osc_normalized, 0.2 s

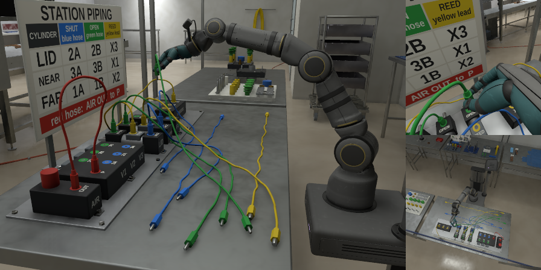R 660 -54 206, 51 62 -60, 71 -69 -11, 1, tips 9 30 105, 13 50 106, 6 38 53. Base. Camera 293 1011 357, 19 -93 -31, -98 -20 0

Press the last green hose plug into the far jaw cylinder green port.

[0.153, 0.015, -0.101, -0.023, -0.050, 0.085, 1.00, 0.000, 0.000, 0.000, 0.000, 0.000, 0.000, 0.000, 0.000, 0.000, 0.000, 0.000, 0.000]
